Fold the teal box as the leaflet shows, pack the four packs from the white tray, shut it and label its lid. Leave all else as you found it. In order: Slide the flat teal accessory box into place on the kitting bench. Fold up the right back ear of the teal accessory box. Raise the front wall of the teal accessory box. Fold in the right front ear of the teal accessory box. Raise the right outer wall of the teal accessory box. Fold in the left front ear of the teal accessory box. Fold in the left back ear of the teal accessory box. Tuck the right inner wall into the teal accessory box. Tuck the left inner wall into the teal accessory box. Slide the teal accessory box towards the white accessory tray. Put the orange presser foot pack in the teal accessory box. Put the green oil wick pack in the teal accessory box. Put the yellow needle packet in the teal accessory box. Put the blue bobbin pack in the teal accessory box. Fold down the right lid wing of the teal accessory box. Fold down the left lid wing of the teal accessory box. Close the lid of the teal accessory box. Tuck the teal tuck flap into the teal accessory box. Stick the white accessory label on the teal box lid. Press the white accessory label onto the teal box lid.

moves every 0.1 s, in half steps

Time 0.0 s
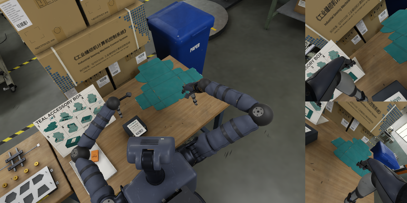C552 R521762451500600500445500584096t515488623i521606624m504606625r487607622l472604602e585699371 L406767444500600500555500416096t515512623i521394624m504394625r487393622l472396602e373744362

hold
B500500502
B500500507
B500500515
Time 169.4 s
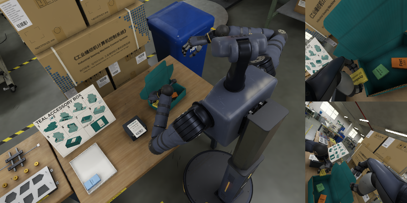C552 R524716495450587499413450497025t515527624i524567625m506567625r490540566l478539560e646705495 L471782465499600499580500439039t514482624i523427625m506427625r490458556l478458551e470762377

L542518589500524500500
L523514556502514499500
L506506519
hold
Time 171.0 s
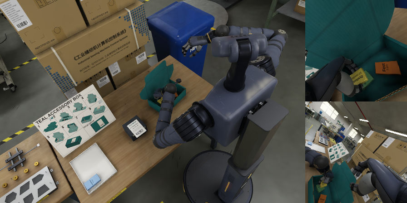C552 R524716495450587498413450497025t515527624i524567625m506567625r490540566l478539560e646705495 L477795477499600500572500431039t514482624i523427625m506427625r490458556l478458551e475762383

L500548500500500500500
L500534500
L500516500
hold
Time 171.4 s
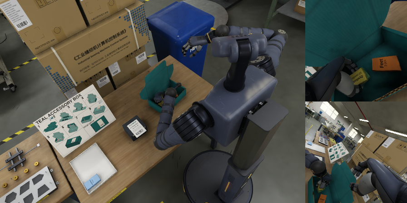C552 R524716495450587498413450497025t515527624i524567625m506567625r490540566l478539560e646705495 L477803477499600500572500431039t514482624i523427625m506427625r490458556l478458551e476764381

hold
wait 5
Lt500494499i500503499m500503499
Lt500499500i500501500m500501500
Lt500501500i500498500m500498500
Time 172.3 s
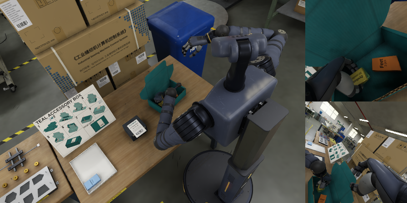C552 R524716495450587498413450497025t515527624i524567625m506567625r490540566l478539560e646705495 L477803477499600500572500431041t514482624i523427625m506427625r490458556l478458551e476763381

Lt500502500i500497500m500497500
Lt500503500i500496500m500496500
Lt500507500i500493500m500492500r500501502l500501501
Lt501505500r500503503l501502505
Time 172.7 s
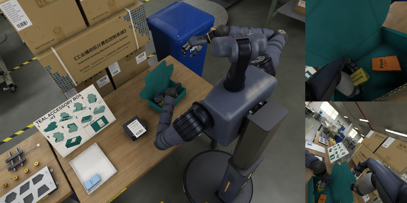C552 R524716495450587498413450497025t515527624i524567625m506567625r490540566l478539560e646705495 L477803477499600500572500431049t514486624i523422625m506422625r490458556l478458551e476763381

Li500496500r500502506l500501503
Li500498500r500501504l501502505
Lr500500503l501501504
L502474499r500500502
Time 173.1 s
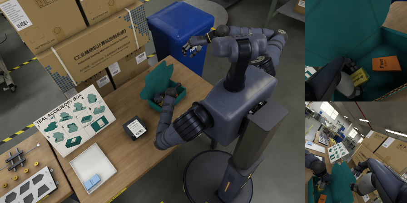C552 R524716495450587498413450497025t515527624i524567625m506567625r490540566l478539560e646705495 L477803477499600500572500431057t515489624i523418625m506417625r490460562l479461557e476763381

L502430499r500500502l500500502
L495406491r500500502
L485410478r500500502l500500501e471484502
L471432454r500500502
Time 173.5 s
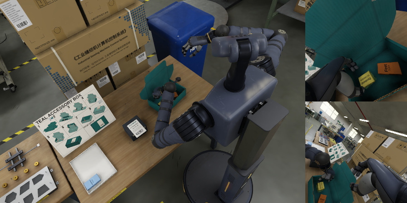C552 R524716495450587498413450497025t515527624i524567625m506567625r490540566l478539560e646705495 L476786475499600500572501431057t515489624i523418625m506417625r490460565l478461559e473761383

L456462426500502500500
L447486408
L443494404499502498500
L443496404497502499500e457478396
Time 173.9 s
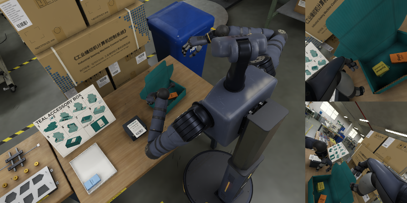C552 R524716495450587498413450497025t515527624i524567625m506567625r490540566l478539560e646705495 L465781457500600500571500430057t515489624i523418625m506417625r490460566l479461559e464760365

L442498406498502501500e459468392
L441500409e464460389
L441500409500502500500
L439500408
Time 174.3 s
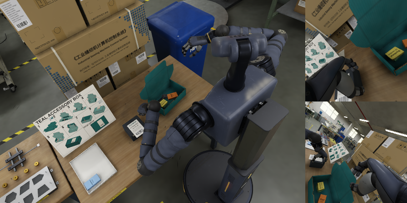C552 R524716495450587498413450497025t515527624i524567625m506567625r490540566l478539560e646705495 L453780437499600500570501429057t515489624i523418625m506417625r490460566l479461559e457751341

L437502409500502500500
L435502410
L433504411
L439504422500502500500
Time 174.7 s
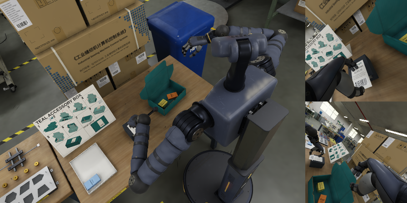C552 R524716495450587498413450497025t515527624i524567625m506567625r490540566l478539560e646705495 L439781417499600500570501428057t515489624i523418625m506417625r490460566l479461559e452731318

L447504436e479390447
L451502443e470376468
L458502450
L466504460499502498500e504454479
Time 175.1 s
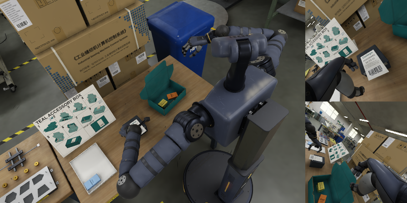C552 R524716495450587498413450497025t515527624i524567625m506567625r490540566l478539560e646705495 L428781404499600501569501428057t515489624i523418625m506417625r490460566l479461559e447706309

L467506462e531510466
L462504457498500501500e541528463
L456504451e542526465
L442506439500502500500e550530462
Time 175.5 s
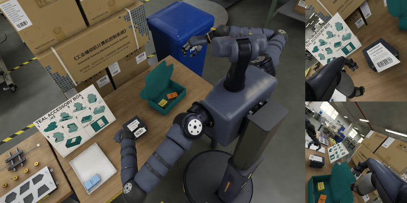C552 R524715495450587498413450497025t515527624i524567625m506567625r490540566l478539560e646705495 L420782395500600500568500427057t515489624i523418625m506417625r490460566l479461559e454710302

L428508426e554536465
L423510422499502503500e548538475
L421512423499502503500e537540488
L421512426500502500500e519524496
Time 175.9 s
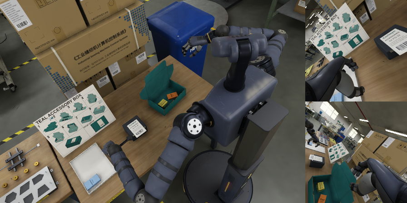C552 R524715495450587498413450497025t515527624i524567625m506567625r490540566l478539560e646705495 L404784379499600500567500426057t515489624i523418625m506417625r490460566l479461559e465718297

L420514428e498504504
L418514429498504501500e484492509
L417514432e478494515
L417516432e473502522
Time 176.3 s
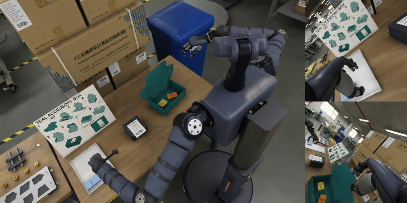C552 R524716495450587498413450497025t515527624i524567625m506567625r490540566l478539560e646705495 L386787363500600500566500425057t515489624i523418625m506417625r490460566l479461559e462718299

L417520432
L417528432498502501500
L430530441
L461518467
